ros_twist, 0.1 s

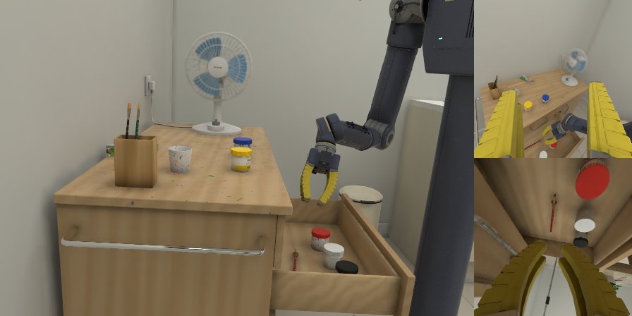R 461 -109 687, 44 38 -82, -81 56 -18, 24. L 463 5 1248, 40 -88 -25, -84 -46 29, 110. Camera 1117 727 1060, -42 -87 -24, -90 42 5

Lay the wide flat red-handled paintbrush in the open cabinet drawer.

right_twist: {linear: {x: -0.101, y: -0.022, z: 0.126}, angular: {x: 0.00, y: 0.00, z: 0.00}}
right_gripper: {position: 0.023}
left_twist: {linear: {x: 0.000, y: 0.000, z: 0.000}, angular: {x: 0.00, y: 0.00, z: 0.00}}
left_gripper: {position: 0.110}
